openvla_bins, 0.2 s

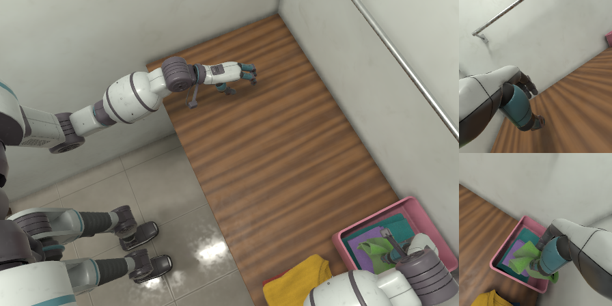R 435 271 873, -17 40 90, 89 -34 32, 7, tips 19 39 154, 26 66 153, 5 66 153. L 43 -237 1147, 46 15 87, -83 42 37, 60, tips 21 -18 153, 30 -98 155, 6 -98 154. Base. Camera 1148, 0 -33 -94

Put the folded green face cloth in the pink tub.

121 134 135 127 126 128 1 128 128 128 128 128 128 128 128 128 128 128 128 128 128 128 129 128 128 128 128 128 128 128 128 128 128 128 128
